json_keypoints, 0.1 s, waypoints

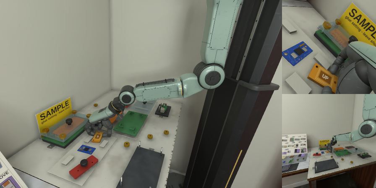R 491 -101 3, 4 -1 -100, 95 -31 4, 18, tips 22 30 129, 23 81 130, 8 52 81, -13 49 73. Base. Camera 456 515 496, -23 -89 -40, -97 23 6
{"arm": {"points": [486.5, -99.2, 123.2, 473.2, -94.9, 2.5, 509.5, -106.6, 4.1], "thumb": [22.2, 29.7, 128.7], "index": [22.8, 81.4, 130.4], "middle": [7.9, 52.5, 81.0], "ring": [-13.4, 48.8, 72.7]}, "base": [0.0, 0.0, 0.000]}

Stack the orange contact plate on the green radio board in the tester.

{"arm": {"points": [486.5, -99.2, 126.4, 480.4, -97.1, 6.0, 502.5, -104.5, 7.1], "thumb": [22.2, 35.0, 127.1], "index": [23.9, 74.2, 128.0], "middle": [7.9, 52.5, 78.1], "ring": [-13.4, 49.9, 70.1]}, "base": [-0.4, 0.0, 0.000]}
